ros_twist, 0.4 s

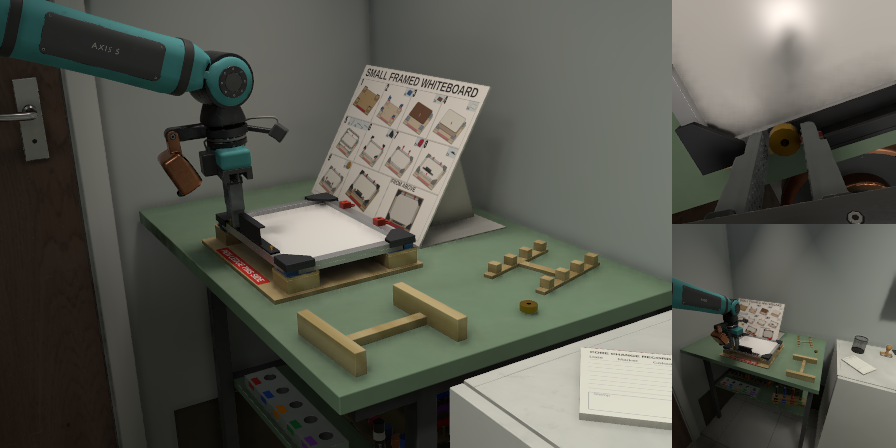R 596 14 866, 3 0 -100, -24 -97 0, 28. Base. Camera 58 -1116 1258, 52 80 -32, 83 -56 -5

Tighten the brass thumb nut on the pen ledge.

twist: {linear: {x: -0.001, y: -0.001, z: 0.000}, angular: {x: 0.05, y: 0.00, z: -1.64}}
gripper: {position: 0.000}
cmd_vel: {linear: {x: 0.000, y: 0.000}, angular: {z: 0.000}}
